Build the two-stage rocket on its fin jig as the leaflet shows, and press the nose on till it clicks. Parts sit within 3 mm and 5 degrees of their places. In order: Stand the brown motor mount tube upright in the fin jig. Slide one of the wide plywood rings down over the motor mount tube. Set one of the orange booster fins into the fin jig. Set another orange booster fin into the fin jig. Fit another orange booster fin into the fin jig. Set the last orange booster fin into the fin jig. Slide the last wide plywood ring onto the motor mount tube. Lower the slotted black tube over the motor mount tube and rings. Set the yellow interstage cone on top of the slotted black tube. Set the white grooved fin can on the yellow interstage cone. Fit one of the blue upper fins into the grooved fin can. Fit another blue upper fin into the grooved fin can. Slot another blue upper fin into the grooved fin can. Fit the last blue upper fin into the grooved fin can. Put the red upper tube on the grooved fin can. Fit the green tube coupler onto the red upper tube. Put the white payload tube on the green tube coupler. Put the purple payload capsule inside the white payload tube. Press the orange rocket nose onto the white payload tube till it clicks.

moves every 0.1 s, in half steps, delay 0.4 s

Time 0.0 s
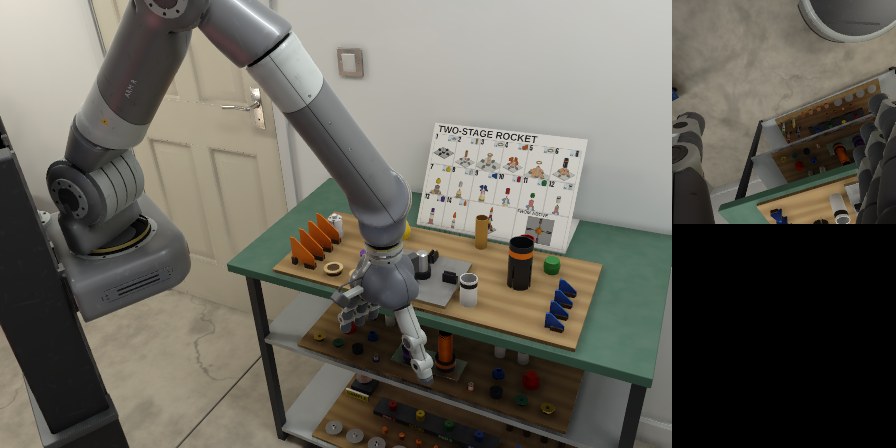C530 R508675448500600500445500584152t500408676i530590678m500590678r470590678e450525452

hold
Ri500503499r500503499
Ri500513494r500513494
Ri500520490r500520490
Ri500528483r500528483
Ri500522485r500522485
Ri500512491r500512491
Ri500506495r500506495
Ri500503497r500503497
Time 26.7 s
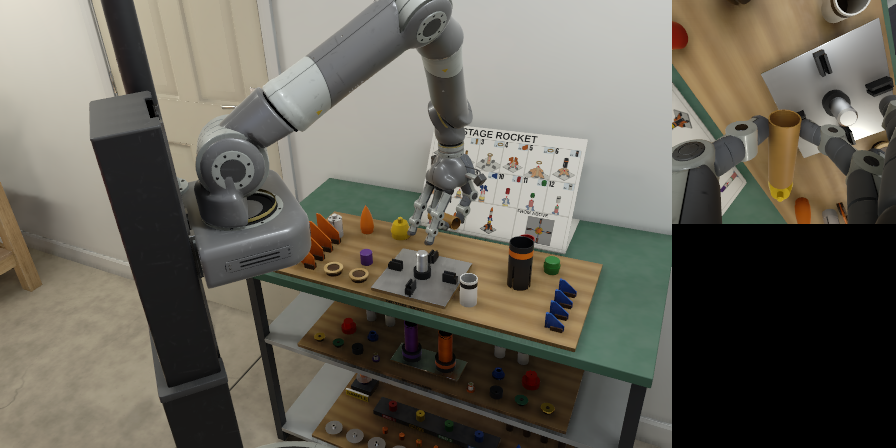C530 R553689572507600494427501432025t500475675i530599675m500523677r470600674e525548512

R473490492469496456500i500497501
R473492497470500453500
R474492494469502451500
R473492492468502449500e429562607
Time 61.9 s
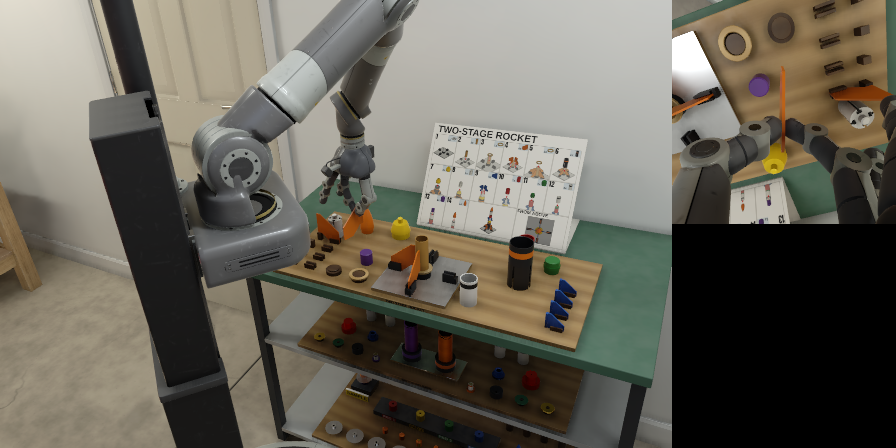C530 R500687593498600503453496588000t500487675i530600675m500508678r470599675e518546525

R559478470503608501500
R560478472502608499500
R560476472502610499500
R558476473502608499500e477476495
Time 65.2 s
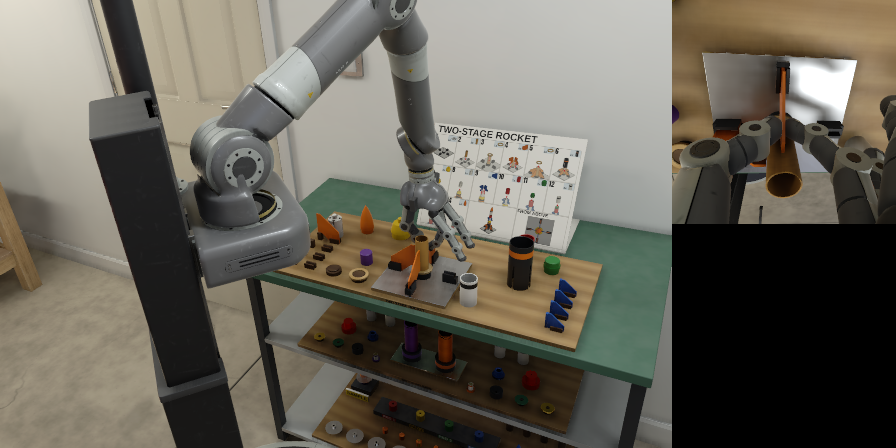C530 R539704571506600498587494451000t500487675i530599675m500509678r470599675e517548530

Rt500497500m500503500
Rt500496500m500504500
Rt500495500i500512493m500506500r500512492
Rt500497500i500514491r500515491
Ri500512492r500516490
Ri500513490r500514489
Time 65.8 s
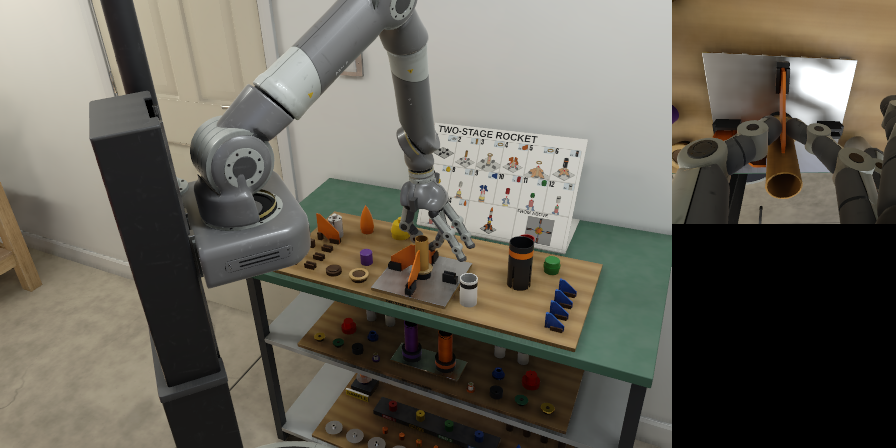C530 R539704571506600498587494451004t500484675i530600675m500512678r470599675e517548530

R500498500i500514489r500508493
R500482500e501488486
R500460500i500505496r500507494
R497426499500498500500i500503497
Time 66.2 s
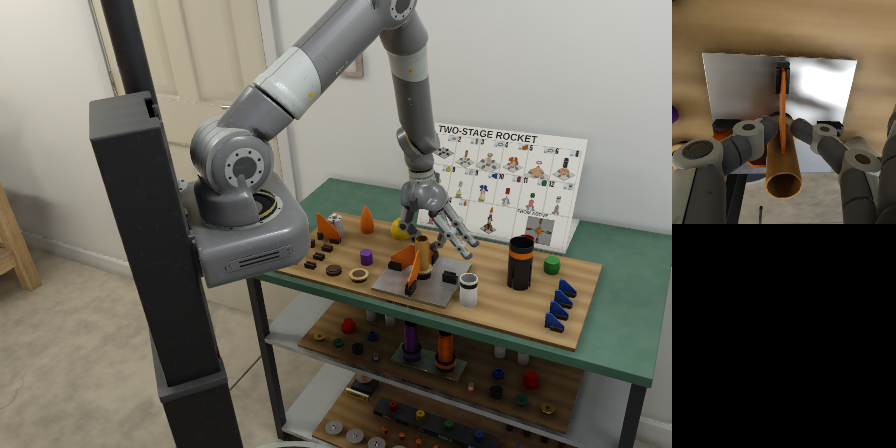C530 R539704571506600498587494451012t500481675i530610669m500517678r470616665e517548530

R489402506500492500500
R462406526501476502500r500504496
R432432546499456503500i500504496
R414474563499442503500e478490514
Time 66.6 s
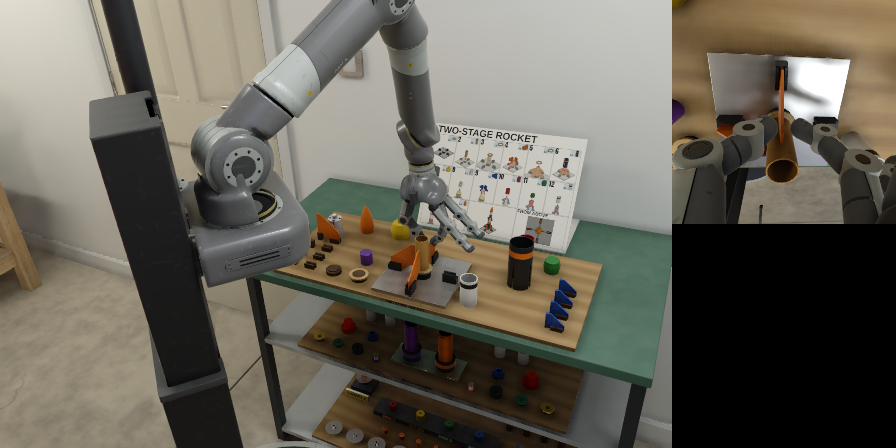C530 R540698571506600498587494451012t500481675i530623659m500517678r470619662e516545527

R400510571499434503500r500504496e492514536
R398528572499432503500
R398530572499434503500
R398530572499434503500
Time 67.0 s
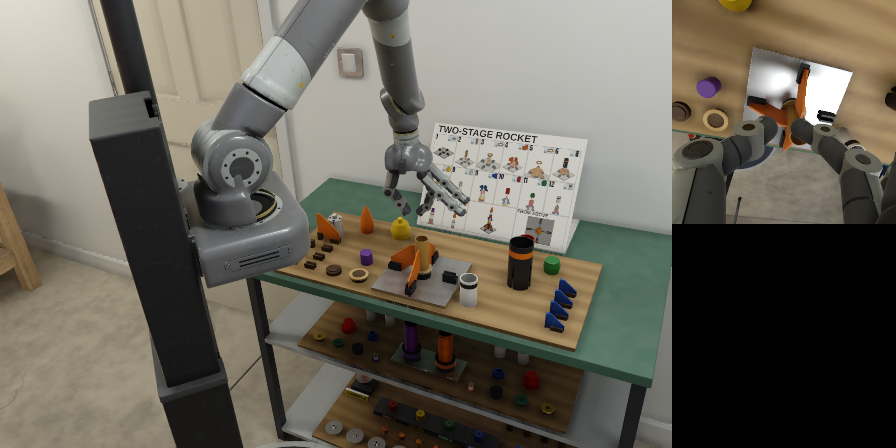C530 R527680580506600500598495479012t500481675i530622660m500517678r470621660e507533523

R400530571499434503500
R400530571499434503500
R400528571499434503500e489550563
R402528570499436503500
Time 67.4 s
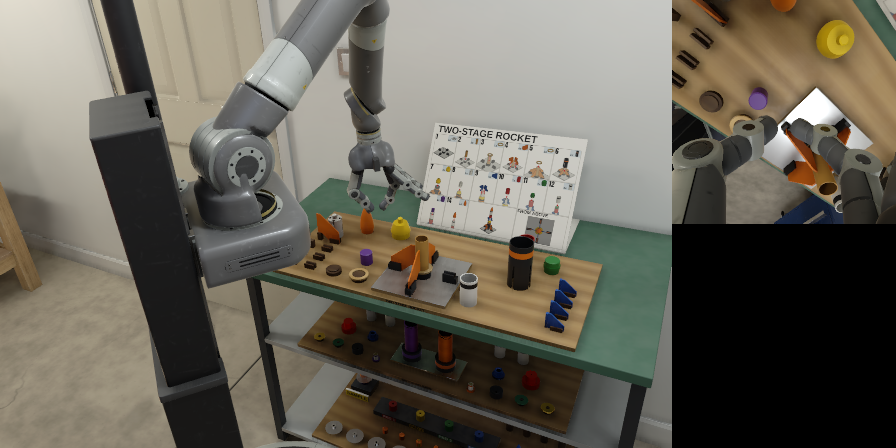C530 R507686594504600501597496524012t500481675i530622660m500517678r470621660e506537532

R412526564499442503500
R435518547498456501500
R458510528500472500500
R482504512
